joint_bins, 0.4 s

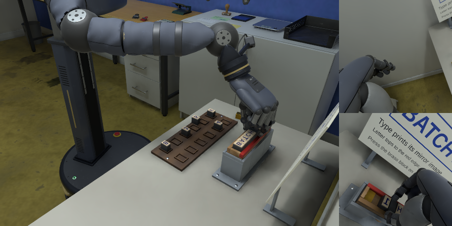R joints 61 36 -59 63 39 -62 44, 719 -334 96, 0 0 -100, 95 -30 0, 10, tips 15 28 124, 15 63 126, 7 44 63, -10 43 56, -22 42 51. L joints 88 18 -72 102 54 -101 74, 544 4 316, 0 0 -100, -100 0 0, 96, tips 15 12 123, 21 -106 124, 4 -106 125, -13 -107 122, -28 -104 102. Torso joints 721. Base. Camera 748 -896 481, -34 77 -54, 91 40 0

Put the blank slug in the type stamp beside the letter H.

130 130 129 133 129 123 128 60 128 122 128 128 137 128 128 128 132 128 127 131 128 127 130 128 128 128 129 128 128 128 255 128 128 128 128 128 128 128 128 128 128 128 128 128 128 128 128 128 128 128
